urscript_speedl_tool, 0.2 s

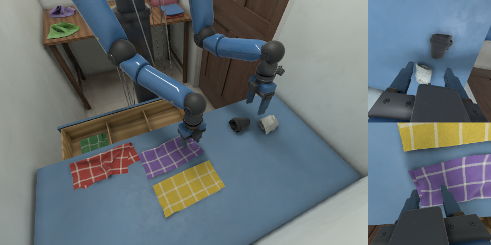R 42 639 388, -1 100 0, -87 -1 -49, 50. L 310 548 511, 5 99 -16, -33 16 93, 70. Base. Camera 1444, 2 79 61, 100 -2 0

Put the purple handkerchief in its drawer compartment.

speedl(in_tool([-0.003, -0.010, 0.080, 0.00, 0.00, 0.00]), a=5) # right
rq_move(120) # right
speedl(in_tool([0.000, 0.000, 0.000, 0.00, 0.00, 0.00]), a=5) # left
rq_move(66) # left
set_base([0.000, 0.000, 0.00])
